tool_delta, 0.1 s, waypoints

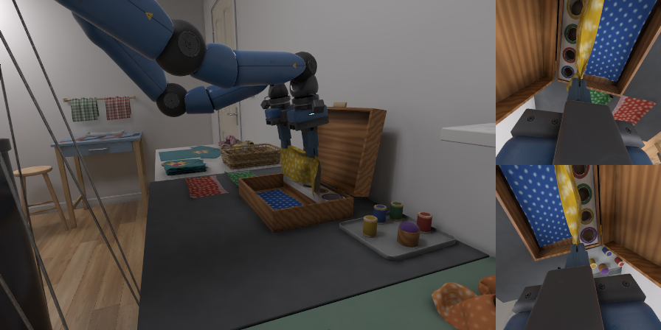R 169 154 746, 14 99 5, 94 -15 30, 2. L 119 155 902, 14 99 5, -94 15 -30, 2. Base. Camera 332, -1 24 97, 100 4 0

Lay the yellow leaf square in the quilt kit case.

R500498516499499500503 L499502516502499500498 B500500500
